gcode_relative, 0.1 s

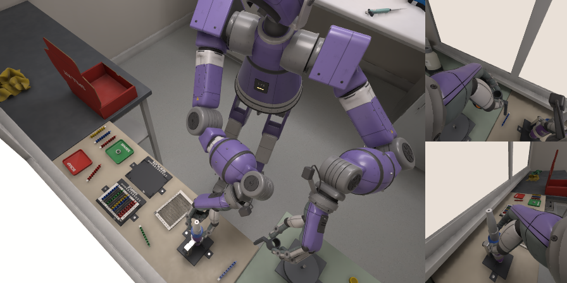R 576 26 972, 64 0 -77, 0 -100 0, 20, tips 15 23 124, 15 71 126, 7 44 74, -10 40 66. L 541 225 1078, 36 -55 -75, -84 -54 0, 21, tips 16 -29 125, 21 -64 125, 4 -64 125, -12 -60 122. Base. Camera 751 128 1737, -51 -22 -83, -45 89 4

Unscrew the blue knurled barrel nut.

T1 G91 G1 X0.9 Y-0.5 Z-0.1 A-0.3 B-0.2 C3.9 S4.3
T1 M100 (thumb) 1.1 4.5 -1.0
T1 M100 (index) 0.8 -5.1 -1.8
T2 G91 G1 X0.0 Y0.0 Z0.0 A0.0 B0.0 C0.0 S5.8
